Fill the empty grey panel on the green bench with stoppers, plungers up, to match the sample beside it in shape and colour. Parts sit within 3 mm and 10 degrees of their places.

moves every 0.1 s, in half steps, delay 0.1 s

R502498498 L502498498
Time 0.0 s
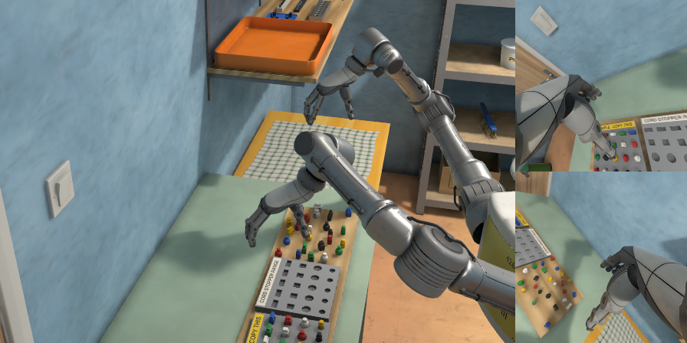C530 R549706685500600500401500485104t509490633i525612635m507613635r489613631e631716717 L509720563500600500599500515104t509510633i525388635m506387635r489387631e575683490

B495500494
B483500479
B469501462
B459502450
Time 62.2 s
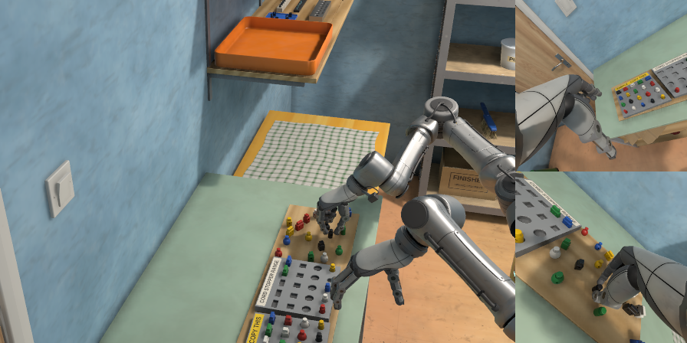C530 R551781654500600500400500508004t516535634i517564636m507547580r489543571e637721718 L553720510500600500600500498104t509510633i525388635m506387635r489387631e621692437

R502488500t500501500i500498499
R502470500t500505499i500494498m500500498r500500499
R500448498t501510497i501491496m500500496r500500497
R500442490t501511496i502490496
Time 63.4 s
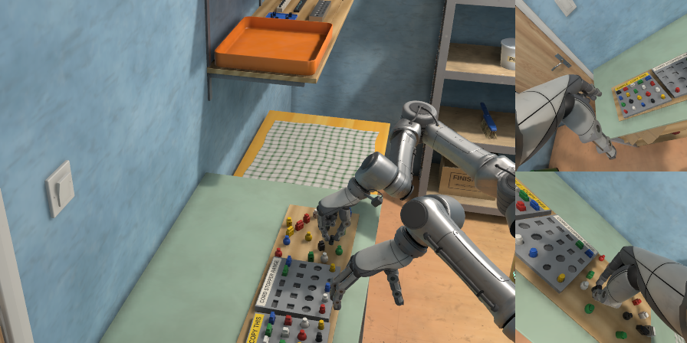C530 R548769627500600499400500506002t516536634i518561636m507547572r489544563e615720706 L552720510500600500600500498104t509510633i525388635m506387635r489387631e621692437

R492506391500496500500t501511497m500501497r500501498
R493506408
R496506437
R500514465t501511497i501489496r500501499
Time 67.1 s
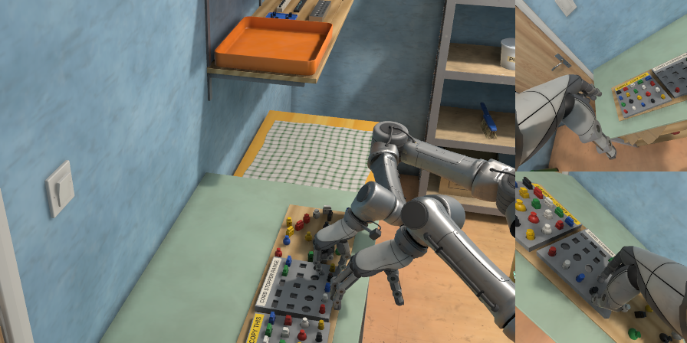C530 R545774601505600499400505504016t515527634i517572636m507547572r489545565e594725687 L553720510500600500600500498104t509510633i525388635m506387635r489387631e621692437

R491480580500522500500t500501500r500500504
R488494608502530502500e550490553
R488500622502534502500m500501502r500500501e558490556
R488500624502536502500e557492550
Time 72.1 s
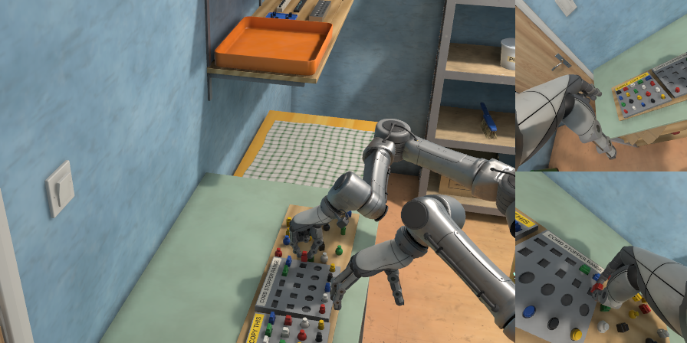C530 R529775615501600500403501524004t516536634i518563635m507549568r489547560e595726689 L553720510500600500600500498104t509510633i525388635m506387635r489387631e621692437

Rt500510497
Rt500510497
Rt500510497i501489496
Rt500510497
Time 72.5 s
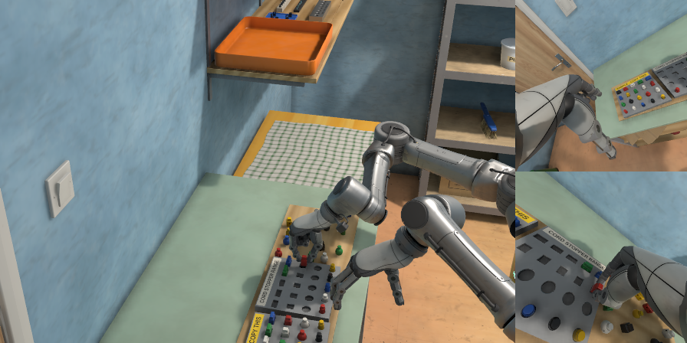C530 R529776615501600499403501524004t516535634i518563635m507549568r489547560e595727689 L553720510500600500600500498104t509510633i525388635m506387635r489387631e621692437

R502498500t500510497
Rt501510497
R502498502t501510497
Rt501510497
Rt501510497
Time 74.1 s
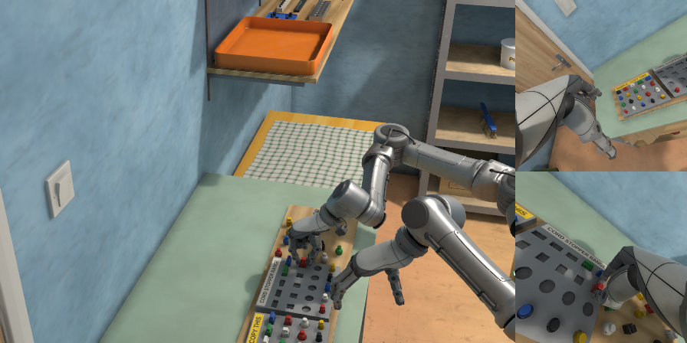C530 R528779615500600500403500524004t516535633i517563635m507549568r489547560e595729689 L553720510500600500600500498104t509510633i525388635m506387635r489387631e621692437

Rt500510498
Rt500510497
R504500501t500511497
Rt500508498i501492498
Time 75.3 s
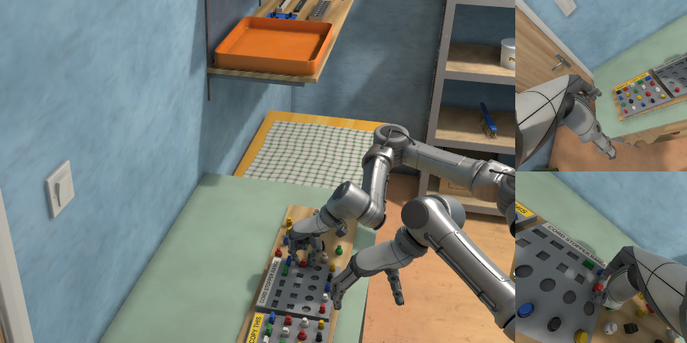C530 R529780615501600500403501524009t515532634i517565635m507549568r489547560e595729689 L553720510500600500600500498104t509510633i525388635m506387635r489387631e621692437

Rm500499508r500499506
Rm500500505r500499506
Ri500502500m500500503r500499505
Rt500501500i500501501m500500502r500498504
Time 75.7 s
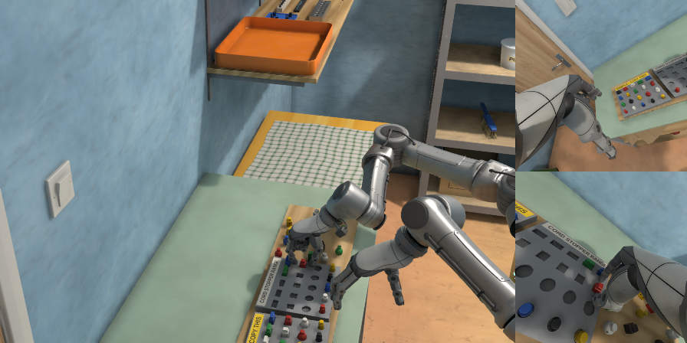C530 R529780615501600500403501524016t515528634i516574635m507547576r489545568e595729689 L553720510500600500600500498104t509510633i525388635m506387635r489387631e621692437

Rm499500502
Rt500504500i500499500m499500504
R504498499t500500501i500498500m500500502r500500501
R506494499t500499500m500500502
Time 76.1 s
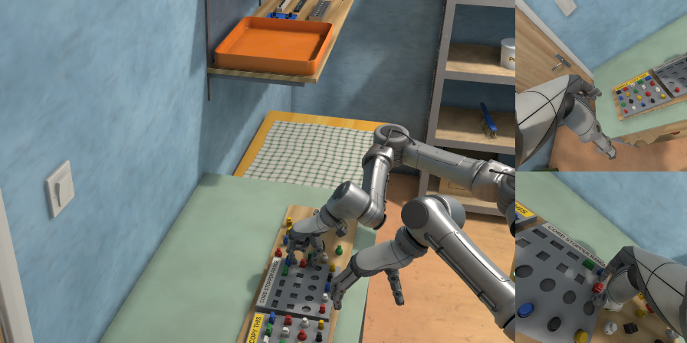C530 R529780615500600500403500524013t515531634i516574636m506546579r489543571e595729689 L553720510500600500600500498104t509510633i525388635m506387635r489387631e621692437

R506472499
R504452501e500472498
R507450505500490502500e509468506
R514462510500478500500
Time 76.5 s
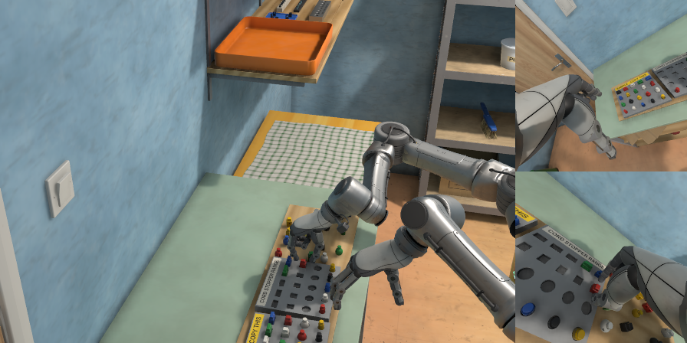C530 R529775615501600500403501525014t515529634i517572636m507546579r489544572e595727689 L553720510500600500600500498104t509510633i525388635m506387635r489387631e621692437

R525480518500462500500
R535494524500448500500
R540504529498440500500
R540510529498440500500
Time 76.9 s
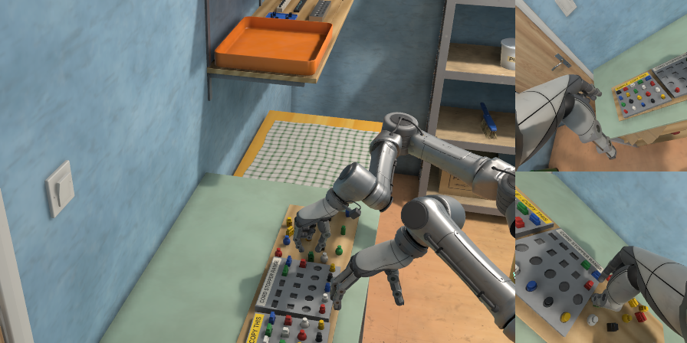C530 R535770619500600501400500494014t515529634i517572636m507546580r489544572e607723700 L553720510500600500600500498104t509510633i525388635m506387635r489387631e621692437

R540516529498440500500
R536520526498442500500e558490540
R527518521498456500500
R518514511498474500500
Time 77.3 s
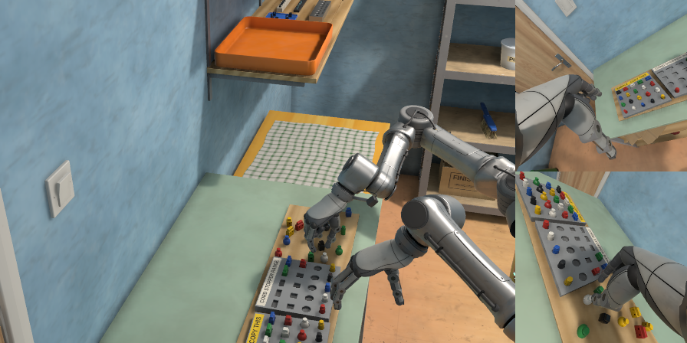C530 R542774625500600500411500454014t515529634i517572636m507546580r489544572e619721709 L553720510500600500600500498104t509510633i525388635m506387635r489387631e621692437

R509508506498488500500
R504502503
hold
hold
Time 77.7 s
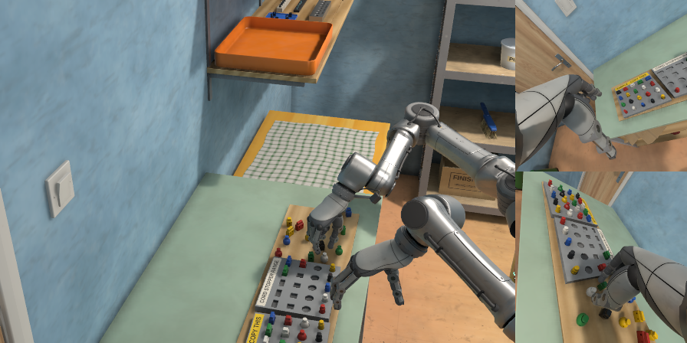C530 R543775626500600499415500447014t515529634i517572636m507546580r489544572e620722710 L553720510500600500600500498104t509510633i525388635m506387635r489387631e621692437

R502516498t501503500i500496500
R505532497t501505500i500494500
R505528497i500494500
Rt500504500i500494500
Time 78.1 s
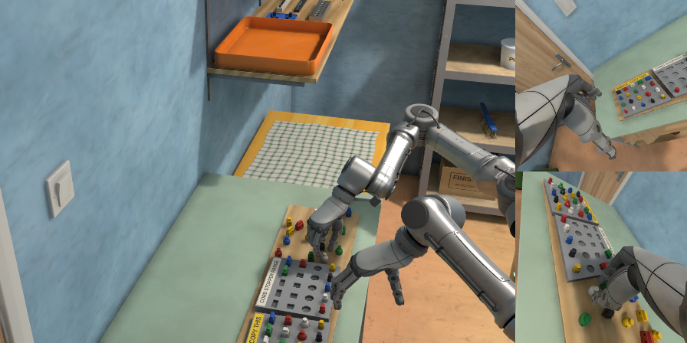C530 R544780625500600499415500447009t516532634i517568636m507547580r489544572e620724710 L553720510500600500600500498104t509510633i525388635m506387635r489387631e621692437

Rt501504500i501494500
Rt501504500i501494500
Rt501504500i501493500
Rt500500499i500497499
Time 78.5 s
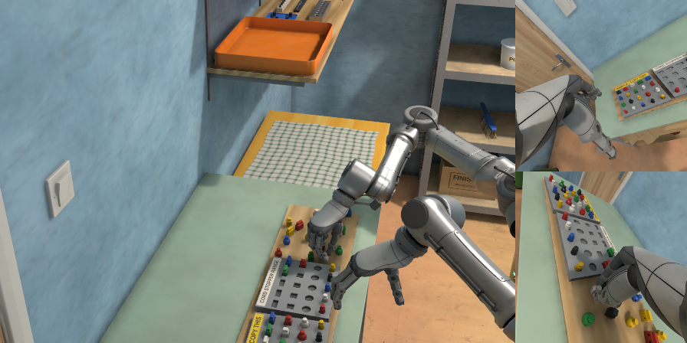C530 R544780625500600499415500447002t516536634i517562636m507547580r489544572e620724710 L553720510500600500600500498104t509510633i525388635m506387635r489387631e621692437

Rt500504498i500494497r500500499
Rt501507498i501493497m500500497r500500497
R502492500t501509498i501493498
R502480500t501510498i501492498m500500496r500500497
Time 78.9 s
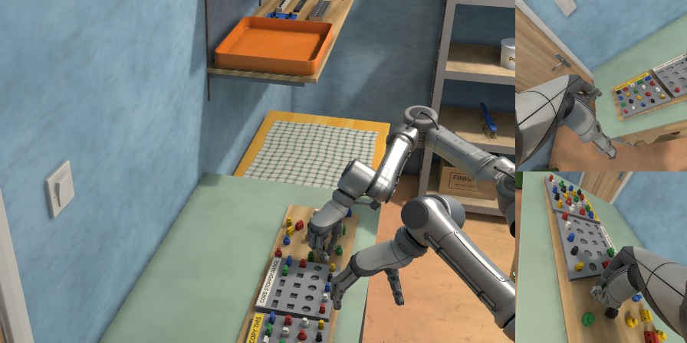C530 R544780625500600499415500447000t516537634i517560635m507547578r489544570e620724710 L553720510500600500600500498104t509510633i525388635m506387635r489387631e621692437

R502458500t501511497i502490496m500500497r500500497
R500442498t501512497i502488496m500500497r500500497
R497446491t501512497m500500497r500500497
R491462478500502498500t501512496m500500497r500501497
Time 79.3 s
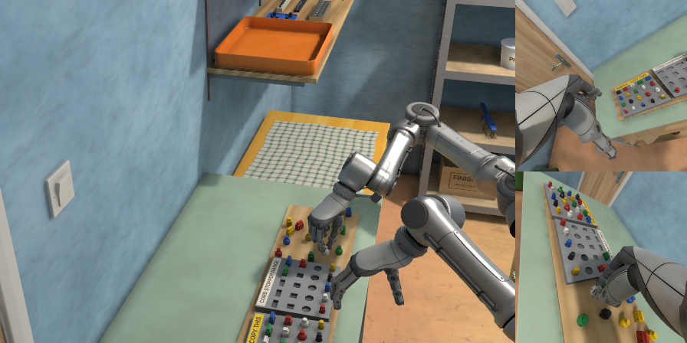C530 R544773625500600499415499447000t516537634i518559635m507547575r489544566e620721710 L553720510500600500600500498104t509510633i525388635m506387635r489387631e621692437

R483484457500504498500t501511497m500500497r500501497
R475500441500506500500t501511497m500500497r500501497
R478508448t501511497m500500497r500501497
R487512467t501512496m500501497
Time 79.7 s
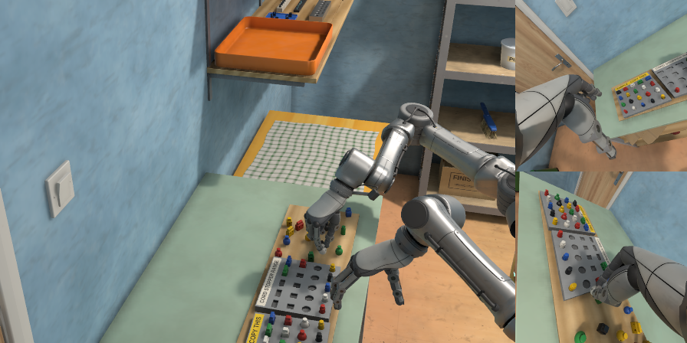C530 R540769616501600499414500449000t516537634i517559636m507547571r489545562e610721703 L552720510500600500600500498104t509510633i525388635m506387635r489387631e621692437

R496524485500502502500t501512496r500501499
R501534496t501512496m500501498r500501499
R502526498t501511497
R502510500t501511497
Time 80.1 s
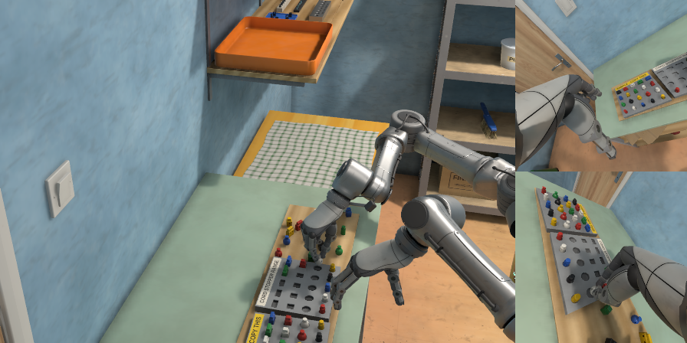C530 R538774613500600499413500450000t516538634i517559636m507548568r489546560e608724701 L553720510500600500600500498104t509510633i525388635m506387635r489387631e621692437

Rt501511497
Rt501512496
Rt501512496
R502500500499500506500t501512496
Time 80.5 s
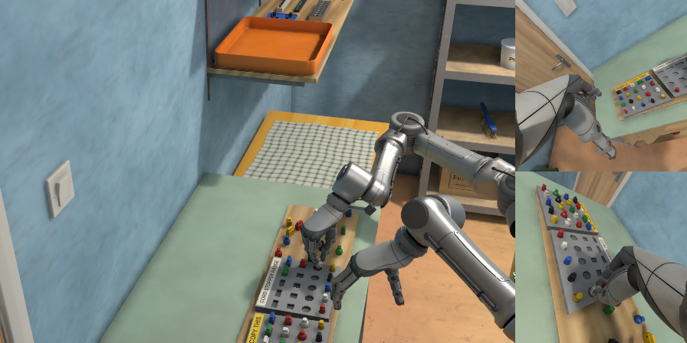C530 R538775613500600499413500450000t516538634i517559636m507548567r489546560e608725702 L553720510500600500600500498104t509510633i525388635m506387635r489387631e621692437

R502504498498500512500t501511497e505510505
R502508498498500510500t501511497
R502510498t501511497
R502512500t501512496
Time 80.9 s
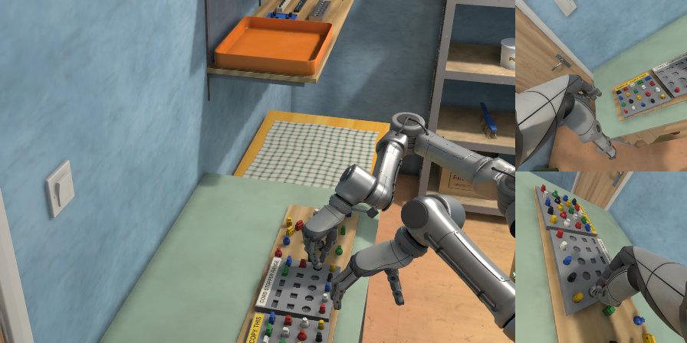C530 R538776612494600498413494450000t516537634i517559636m507548567r489546560e609727703 L553720510500600500600500498104t509510633i525388635m506387635r489387631e621692437

R502510500t501512496
Rt501512496
Rt500511497
Rt500511497
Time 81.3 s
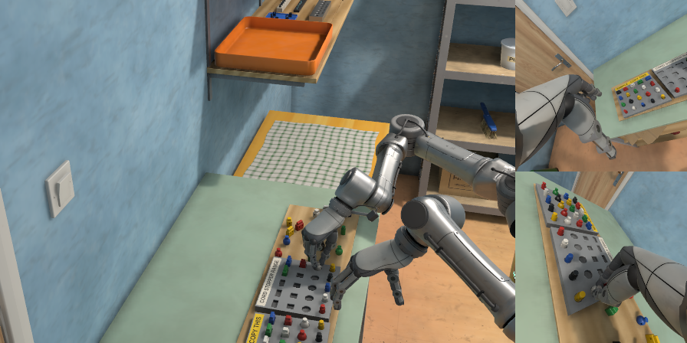C530 R538778612494600498413494450000t516538634i517559636m507548567r489546560e609728703 L553720510500600500600500498104t509510633i525388635m506387635r489387631e621692437

Rt500511497
Rt500509497i501492497
R502500500t500503499i500497499
R502502500t500499500i500501500
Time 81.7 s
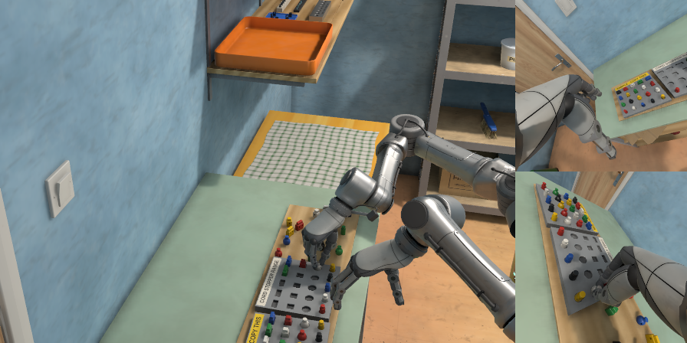C530 R538778612495600498413494450001t516537634i517560636m507548567r489546560e609728703 L553720510500600500600500498104t509510633i525388635m506387635r489387631e621692437

hold
Rt500499500i500501500
Rt500499500i500501500
Rt500497500i500503500
R502498500t499493500i499509500m500499503r500499503
R502492500t498489500i498514499m500499505r500499506
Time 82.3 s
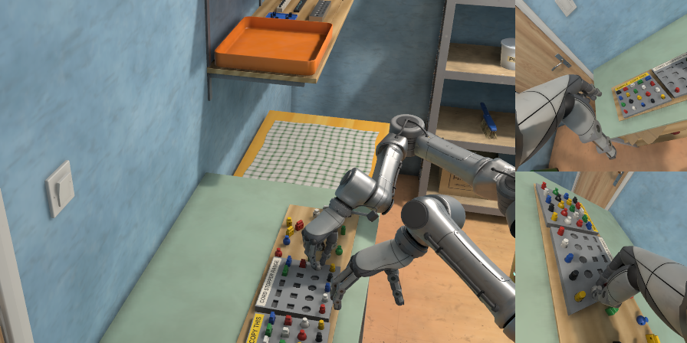C530 R538778612495600498413494450005t516534634i517562636m507548567r489546560e609728703 L553720510500600500600500498104t509510633i525388635m506387635r489387631e621692437

R502470500i499512499m500499509r500499507
R502452500500502502500t499497500i499505500r500499506
R501456508500508500500t500501500m500501504r500499505
R497472518500518498500t500502500m500500502r500499504
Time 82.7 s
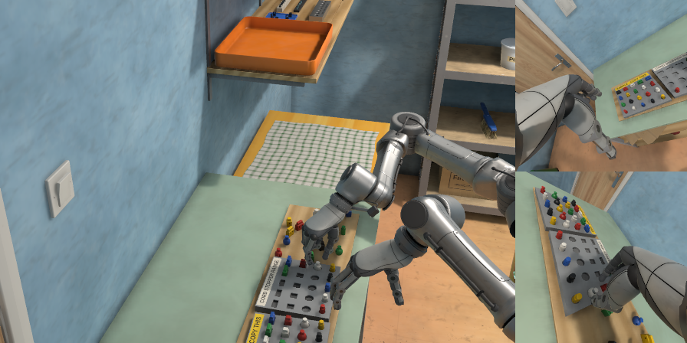C530 R538773613494600498413494451019t514525634i516575635m507547576r489545567e609725703 L553720510500600500600500498104t509510633i525388635m506387635r489387631e621692437

R493488533499532496500m500500502
R491502545499546494500t500501500i500499500m500500502
R492516551501552494500m500500502e498504500
R492524547501550494500m500500502e495502495
